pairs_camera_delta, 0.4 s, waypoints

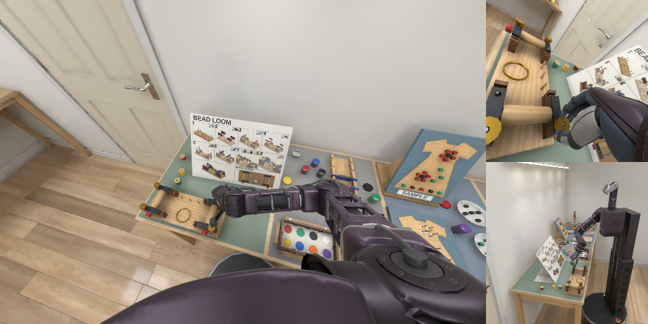R -87 158 633, -1 58 81, -59 -66 47, 19, tips 12 23 104, 20 54 106, 5 55 105, -9 35 47, -18 35 43. Base. Head -8 55. Camera 697, 0 -57 -82

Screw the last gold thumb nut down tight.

position x=+0 y=+0 z=+0 rotation rx=+0.0 ry=-12.9 rz=-19.2 grip=+4 thumb thumb_x=+0 thumb_y=-3 thumb_z=+0 index index_x=+0 index_y=+3 index_z=+0 middle middle_x=+0 middle_y=+3 middle_z=+0 ring ring_x=+0 ring_y=+0 ring_z=+0 little little_x=+0 little_y=+0 little_z=+0 | base forward=+0 left=+0 turn_left=+0.0 | head pan=-0.2 tilt=-0.1
